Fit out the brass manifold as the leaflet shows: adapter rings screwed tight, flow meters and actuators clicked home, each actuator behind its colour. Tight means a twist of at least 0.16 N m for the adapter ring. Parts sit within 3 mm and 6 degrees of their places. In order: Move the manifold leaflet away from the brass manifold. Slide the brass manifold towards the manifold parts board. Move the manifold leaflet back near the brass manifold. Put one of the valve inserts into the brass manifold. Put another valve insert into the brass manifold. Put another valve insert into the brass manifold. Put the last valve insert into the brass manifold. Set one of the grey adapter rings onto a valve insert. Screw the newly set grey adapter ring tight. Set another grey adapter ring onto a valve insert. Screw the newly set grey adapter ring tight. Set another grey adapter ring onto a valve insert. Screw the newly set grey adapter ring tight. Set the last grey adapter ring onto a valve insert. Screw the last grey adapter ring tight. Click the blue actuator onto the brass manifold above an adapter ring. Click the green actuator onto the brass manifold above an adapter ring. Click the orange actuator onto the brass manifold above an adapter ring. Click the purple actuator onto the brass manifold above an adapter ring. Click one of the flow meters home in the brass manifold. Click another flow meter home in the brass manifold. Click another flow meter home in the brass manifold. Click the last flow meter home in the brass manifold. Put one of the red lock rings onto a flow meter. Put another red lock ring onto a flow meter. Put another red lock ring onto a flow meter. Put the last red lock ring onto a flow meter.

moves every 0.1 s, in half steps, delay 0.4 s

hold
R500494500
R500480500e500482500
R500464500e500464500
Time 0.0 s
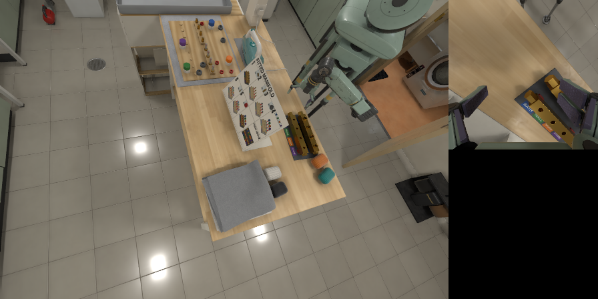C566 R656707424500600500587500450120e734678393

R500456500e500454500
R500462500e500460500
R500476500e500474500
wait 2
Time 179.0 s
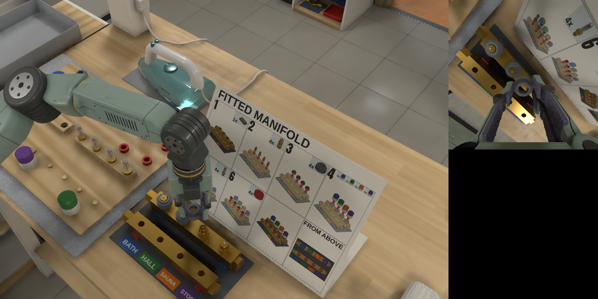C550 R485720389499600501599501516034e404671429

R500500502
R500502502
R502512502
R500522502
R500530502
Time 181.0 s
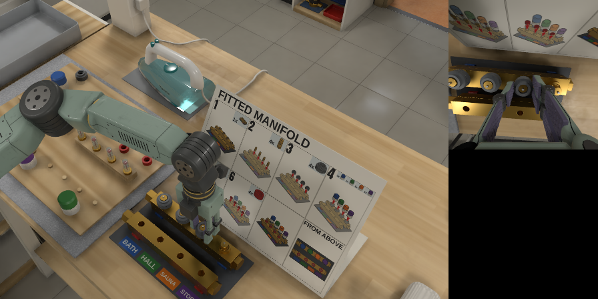C550 R489730385500600500576500435034e409679427

R500506502500608500500
R500506500500610500500
R500506500500610502500
R500506500500610502500
R500506500500612500500
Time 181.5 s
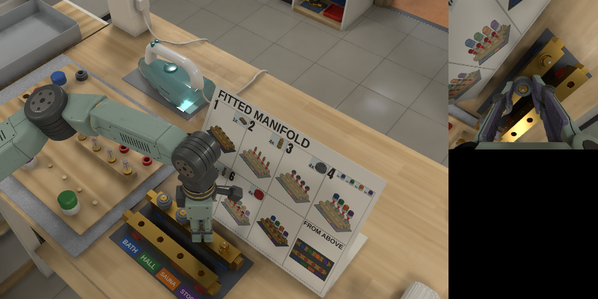C550 R489730386500600500490500400034e410683428

R500506500500610500500
R500506500502610502500
R500506500502610502500
R500506500500608502500
R500506500500612502500e498498500
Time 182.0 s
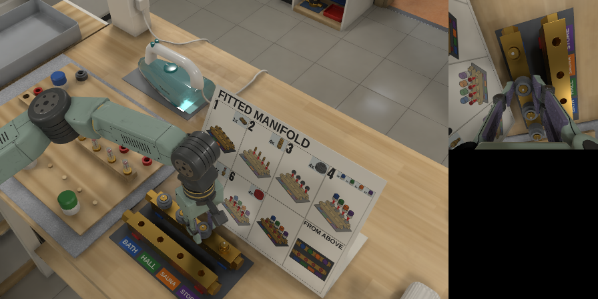C550 R489730386501600500413500451034e411686429

R500506500500610500500
R500506500500612502500
R500506500502610502500
R500506500500610500500
R500506500500608502500
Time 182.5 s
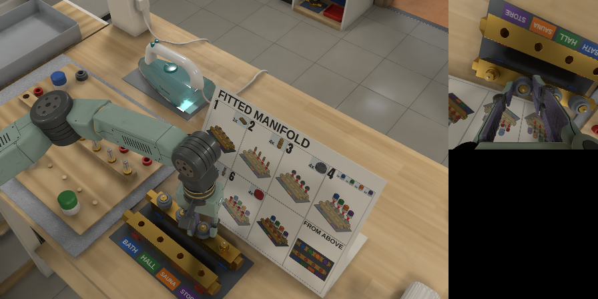C550 R489730386500600500410500544034e412688429

R500506500502602502514
R500506502502568500511
R500502502500526500500
hold
R500498498500492500500
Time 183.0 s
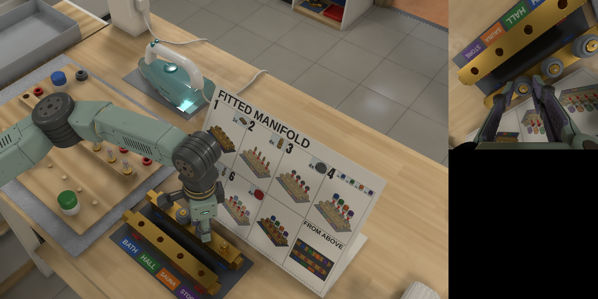C550 R489730386500600500485500599034e412689429

R500500498500456500500
R500500500500416500500
R500500500500394500500
R500498500500388500500
R500500500500388500500
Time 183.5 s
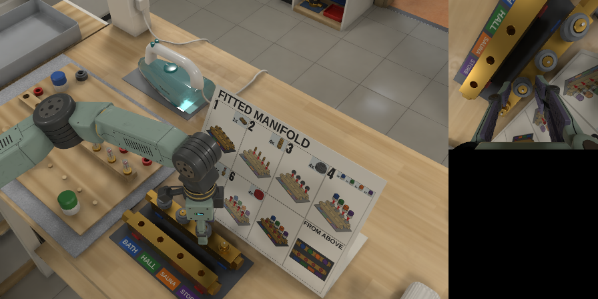C550 R489731386500600500500500600045e412690429

R500500500500390498500
R500500500500388498500
R498498500500388500500
R498500500500386500500
R500500500500386500500
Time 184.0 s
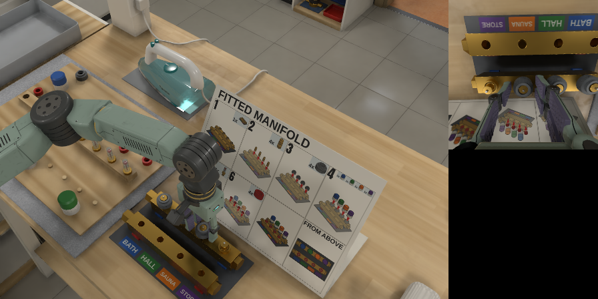C550 R489731386500600501419499559045e412688428

R500500500500388498500
R500500500500388500500
R500500500500390500500
R502500500500390498500
R500500500500386498500
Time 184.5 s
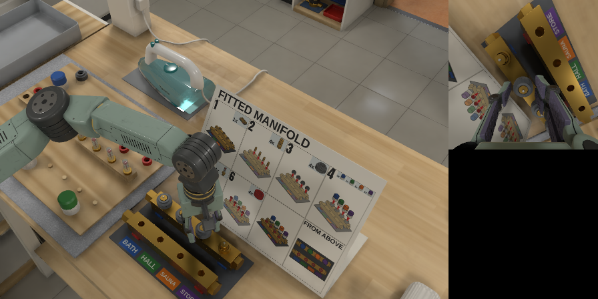C550 R489730386500600500407500464045e411685428

R500500500500390500500
R500500500500390500500
R500498500500388500500
R500500500500386500500
R500498500500388498500
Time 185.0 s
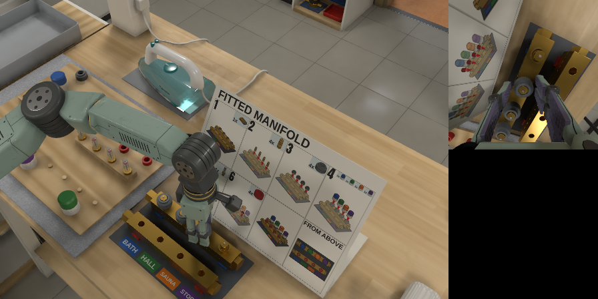C550 R489731386500600500478500402045e410681428

R500500500500388498500e500500502
R500500500500390500500
R500502500500388500500
R500500500500398500500e502508502
R500498500500432500500
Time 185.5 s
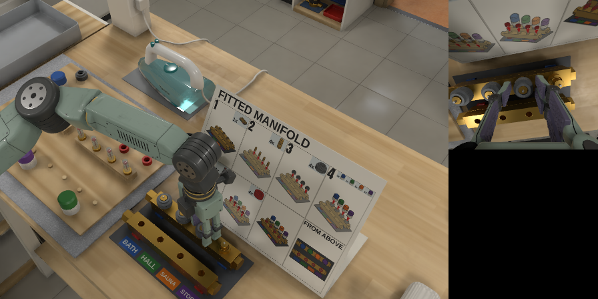C550 R489730386500600501570500428045e408676426

R500500502500472500500
R500500500
R498500498500500500479
hold
hold
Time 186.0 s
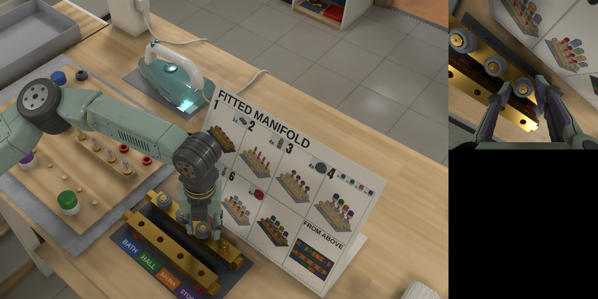C550 R489730386500600500600500499045e409677427

hold
hold
hold
hold
hold
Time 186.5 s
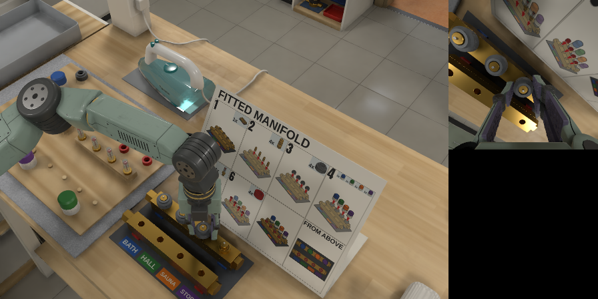C550 R489730386500600501600500500034e409677427

hold
hold
R500500500500544500500
R500500500500588500500
R500500500500610500500
R500500500500612500500
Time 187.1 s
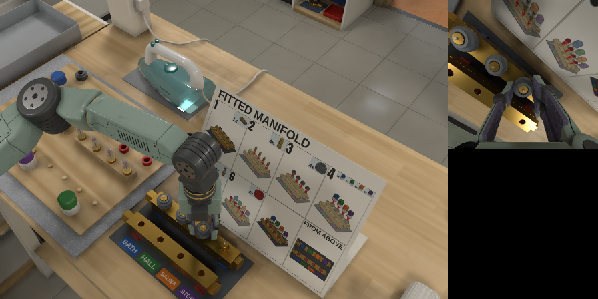C550 R489730386500600501600500500034e409677427

R500500500500610500500
R500500500500610502500
R500500500500612502500
R500500500500610502500
R500500500500612502500
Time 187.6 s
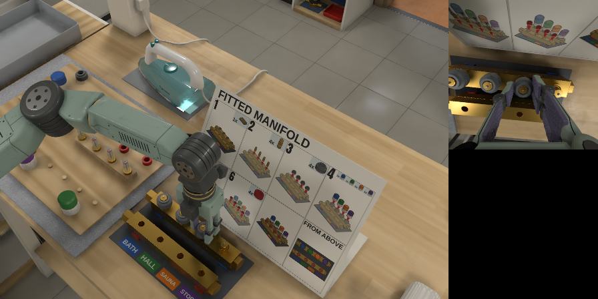C550 R489730386500600501577500436034e409680428

R500500500500612502500
R500500500500612500500
R500500500500610502500
R500500500500614502500e506520500
R500500500500612502500
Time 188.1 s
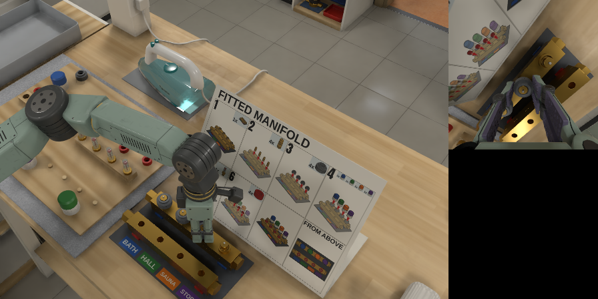C550 R489730386500600501489501401034e411684428

R500500502500614502500
R500500502500612502500
R500500502500612502500
R500500502500612502500e498488498
R500500502500612502500
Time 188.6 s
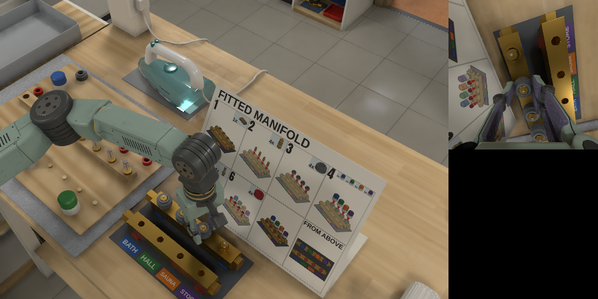C550 R489731385500600501411500455034e412688428

R500500502502612502500
R500500502502610502500
R500500502502610502500
R500500502502610502500
R500500502502604500514
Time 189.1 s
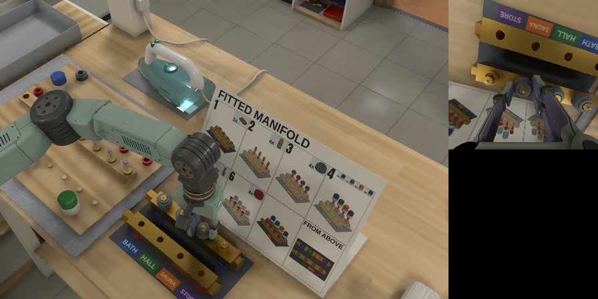C550 R489731385501600500414501551034e411688429

R500500502502568500511
hold
hold
R500500498500492500500
R500500498500456500500
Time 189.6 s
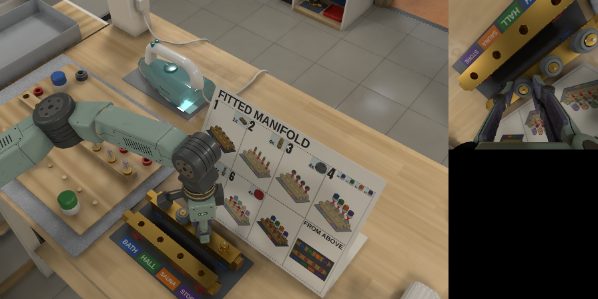C550 R489731385500600500492500600034e412690429

R500500500500416500500
R500500500500394500500
R500500500500388500500
R500500500500388500500
R500500500500386500500
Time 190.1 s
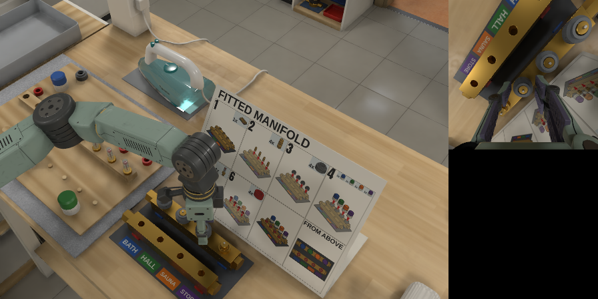C550 R489731386500600500493500600045e412690429

R500500500500388500500
R500498500500388498500
R500500500500390498500
R500500500500390500500
R500500500500390500500
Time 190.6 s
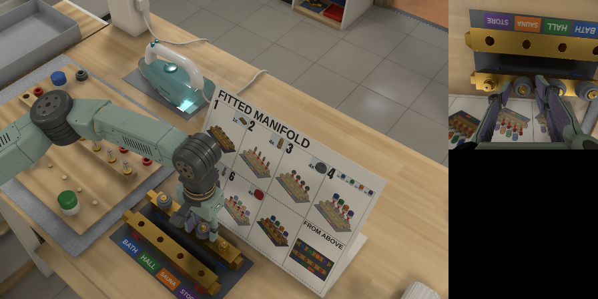C550 R489731386500600500414500551045e411687429

R500500500500388500500
R500500502500386500500
R500500500500388500500
R500500500500390498500
R500500500500390498500
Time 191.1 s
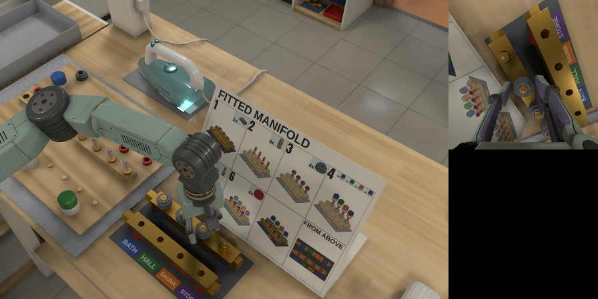C550 R489731386500600500410500456045e411684428

R500500500500388500500
R500498500500390500500
R500500500500390500500
R500500500500388500500
R500500500500388500500e500498498
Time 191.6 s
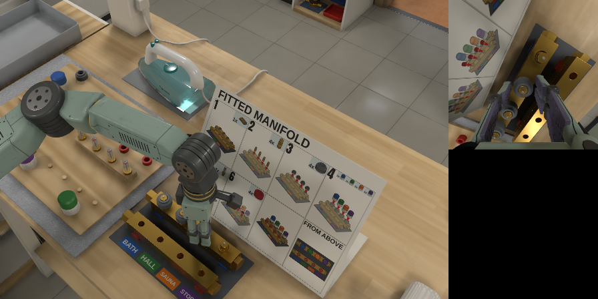C550 R489731386500600500489500401045e409680428

R500500500500388498500e504508502
R500500500500390498500
R500500500500396500500
R500500500500434500500
R500500500500472500500
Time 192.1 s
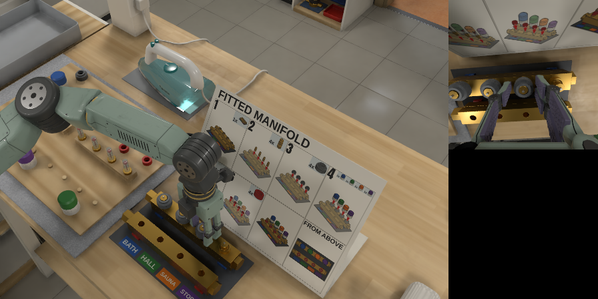C550 R489731386500600500577501436045e409676426

hold
R500500500500500500479
hold
hold
hold
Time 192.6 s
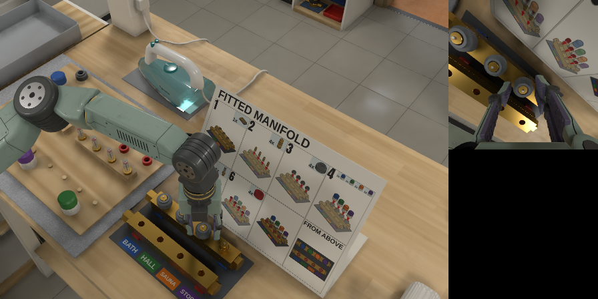C550 R489731386500600500600500500045e408675426

hold
hold
hold
hold
hold
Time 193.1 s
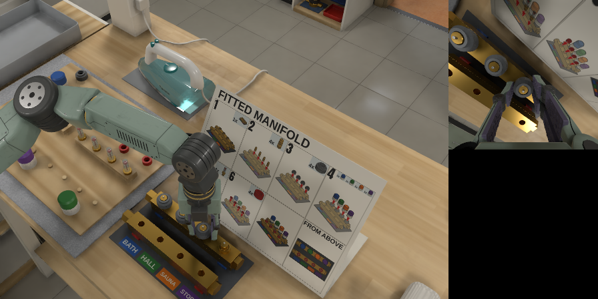C550 R489731386500600500600500500034e408675426

hold
R502500500500544500500
R502500500500590500500
R500500500500612500500
R500500500500612500500
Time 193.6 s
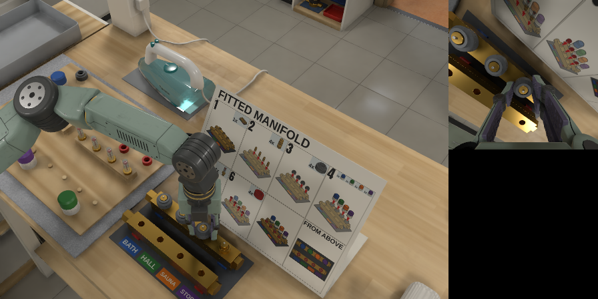C550 R489731386500600500600500500034e408675426

R500500500500614500500
R500500500500614502500
R500500500500610502500
R500500500500610502500
R500500500500612500500
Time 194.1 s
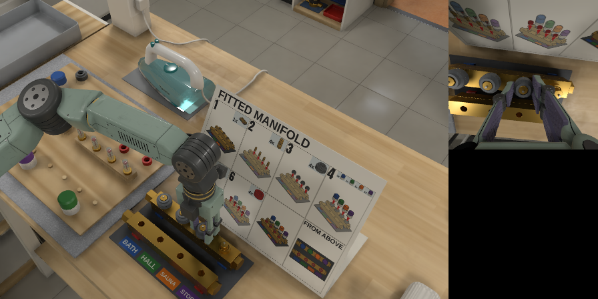C550 R489731386500600501577500437034e409678427

R500500500500610500500
R500500500500612502500
R500500500500612502500
R498500500500614500500
R498500500500612500500
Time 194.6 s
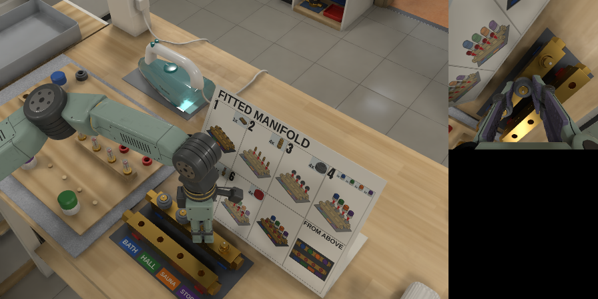C550 R489731386500600500489500401034e410683428

R498500502500612502500
R500500502502610502500
R500500502502614500500
R500500502500612500500
R500500502500612502500
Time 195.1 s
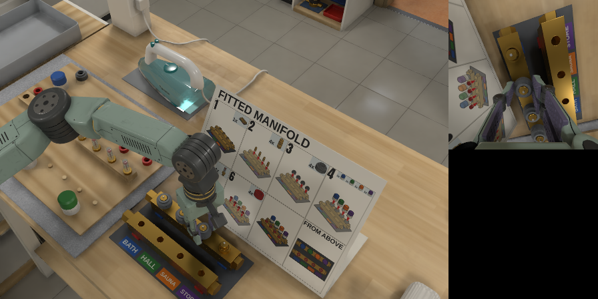C550 R489731385500600500410500456034e411686429

R500500502502610502500
R500500502502612500500e500490498
R500500502502612500500
R500500502502610500500
R500500502502602502515
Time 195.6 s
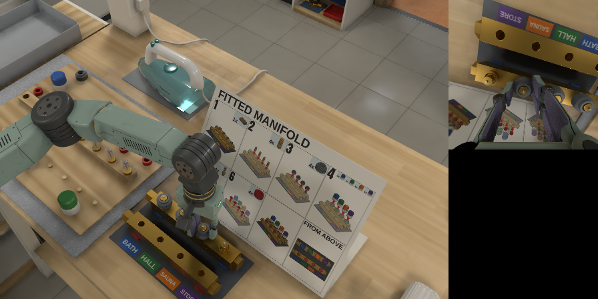C550 R489731385500600500414500550034e412689429

R500500502502568500511
R500500500500528500500
hold
R500500500500492500500
R500500500502454500500
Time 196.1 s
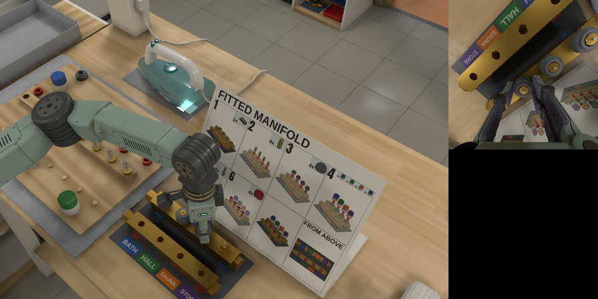C550 R489731386500600500493500600036e412689429

R500500500500412500500
R500500498500388500500
R500500500500384500500
R500500500500382500500
R500498500500382498500
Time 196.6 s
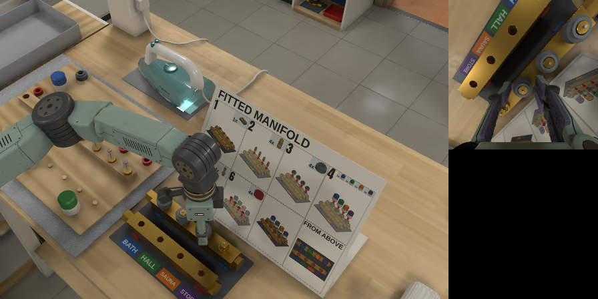C550 R489731386500600501493499600045e412689429

R500500500500384498500
R500500500500384500500
R500500502500384500500
R500500500500384500500
R500500500500384498500
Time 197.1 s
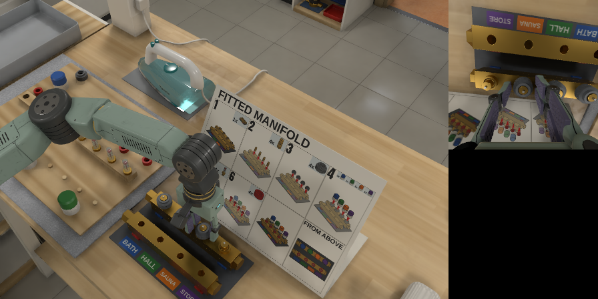C550 R489731386500600500412500547045e411686428

R500500500500384498500
R500500502500382500500
R500500500500386500500
R500500500500386500500
R500498500500384498500
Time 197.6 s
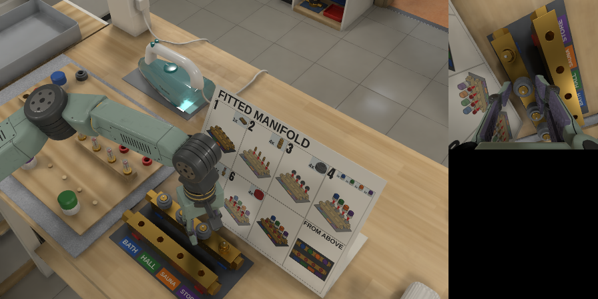C550 R489731386500600500414500449045e410682428

R500500500500384498500
R500498500500384500500e498494498
R500500500500384500500
R500500500500382500500e500496498
R500500500500384500500e502508502
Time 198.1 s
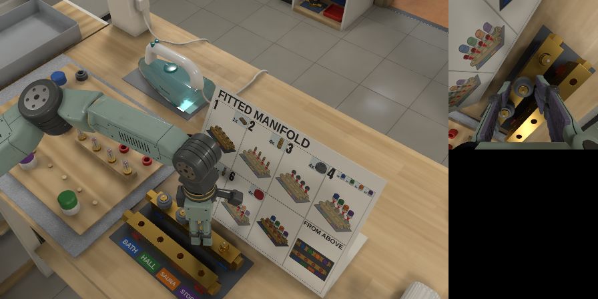C550 R489731386500600501501501400045e409678427

R500500498500386498500
R500502500500384498500
R500500500500384500500e502504500
R500498500500382500500
R500500500500392500500e500500500
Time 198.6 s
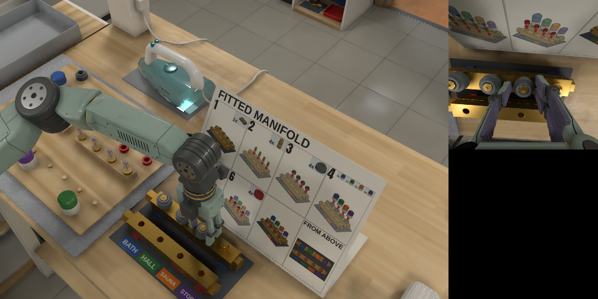C550 R489731386500600501586501449045e409677426

R500500500500428500500
R500500500
hold
R500500500500500500479
hold
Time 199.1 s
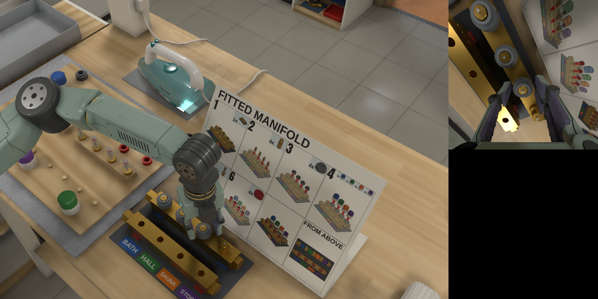C550 R489731386500600501588500547045e408676426

hold
hold
hold
hold
hold
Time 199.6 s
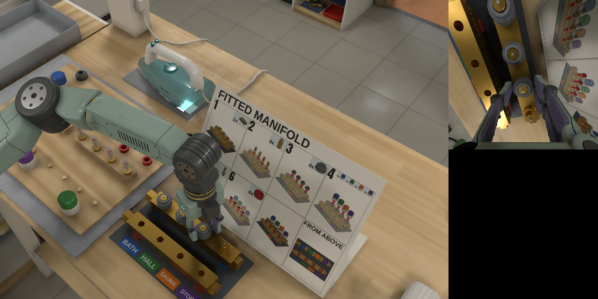C550 R489731386500600500582500558037e409676426

hold
hold
hold
R502500500500544500500
R502500500500586500500
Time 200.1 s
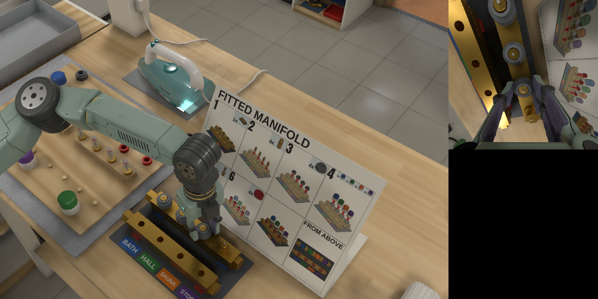C550 R489731386500600500582500558034e409676426

R502500500500606500500
R502500500500608500500
R500500500500610500500
R500500500500610500500
R500500500500608500500
